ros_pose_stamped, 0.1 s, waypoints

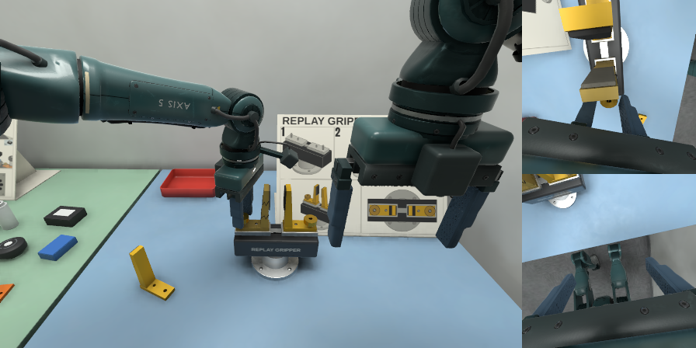R 324 -138 1034, 0 0 -100, 0 -100 0, 110. L 512 41 908, 1 1 -100, -94 34 -1, 33. Base. Head 1 29. Camera 120 1 1219, 87 1 -49, 1 -100 0
right_pose: {position: {x: 0.3245, y: -0.1377, z: 1.0338}, orientation: {x: -1.000, y: 0.000, z: 0.000, w: 0.000}}
right_gripper: {position: 0.1100}
left_pose: {position: {x: 0.5124, y: 0.0410, z: 0.9077}, orientation: {x: -0.574, y: 0.819, z: 0.001, w: 0.007}}
left_gripper: {position: 0.0333}
base: {forward: 0.0000, left: 0.0000, turn_left: 0.000}
head: {pan: 0.010, tilt: 0.508}

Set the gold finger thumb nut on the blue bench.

right_pose: {position: {x: 0.3246, y: -0.1374, z: 1.0338}, orientation: {x: -1.000, y: 0.000, z: 0.000, w: 0.000}}
left_pose: {position: {x: 0.5124, y: 0.0410, z: 0.9057}, orientation: {x: -0.139, y: 0.990, z: 0.003, w: 0.005}}
base: {forward: -0.0005, left: 0.0004, turn_left: 0.000}
